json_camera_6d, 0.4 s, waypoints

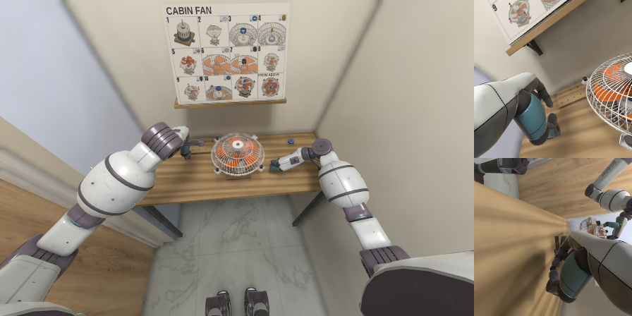R 207 25 873, -39 -2 92, -85 40 -35, 1, tips 24 42 133, 27 72 136, 9 55 79. L -213 -33 690, -2 51 86, 22 84 -50, 7, tips 24 -39 133, 26 -78 135, 9 -55 93. Base. Head -5 51. Camera 732, 0 -63 -78
{"right": {"position": [0.207, 0.025, 0.873], "rotation": [0.359, 0.918, 0.170, -0.847, 0.397, -0.353], "gripper": 0.001, "thumb": [0.024, 0.042, 0.133], "index": [0.027, 0.072, 0.136], "middle": [0.009, 0.055, 0.079]}, "left": {"position": [-0.213, -0.033, 0.690], "rotation": [0.975, -0.182, 0.128, 0.222, 0.839, -0.496], "gripper": 0.007, "thumb": [0.024, -0.039, 0.133], "index": [0.026, -0.078, 0.135], "middle": [0.009, -0.055, 0.093]}, "base": [0.000, 0.000, 0.000], "head": [-0.090, 0.894]}

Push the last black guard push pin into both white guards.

{"right": {"position": [0.205, 0.016, 0.869], "rotation": [0.323, 0.943, 0.084, -0.868, 0.331, -0.370], "gripper": 0.000, "thumb": [0.025, 0.047, 0.131], "index": [0.028, 0.066, 0.133], "middle": [0.009, 0.056, 0.078]}, "left": {"position": [-0.213, -0.033, 0.690], "rotation": [0.975, -0.182, 0.128, 0.222, 0.839, -0.496], "gripper": 0.007, "thumb": [0.024, -0.039, 0.133], "index": [0.026, -0.079, 0.136], "middle": [0.009, -0.055, 0.093]}, "base": [0.000, 0.000, 0.000], "head": [-0.089, 0.894]}
